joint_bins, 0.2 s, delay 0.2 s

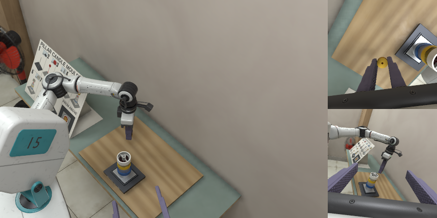R joints 27 45 15 134 -63 71 -29, 345 -121 329, 24 97 -10, 95 -21 24, 128. L joints 107 48 -95 92 -79 97 14, 492 264 129, 1 0 -100, -51 -86 -1, 27. Torso joints 255. Camera 126 -575 1291, 36 57 -74, 88 -47 6

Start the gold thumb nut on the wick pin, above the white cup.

128 128 128 128 128 128 128 255 136 118 135 137 140 134 150 41 128
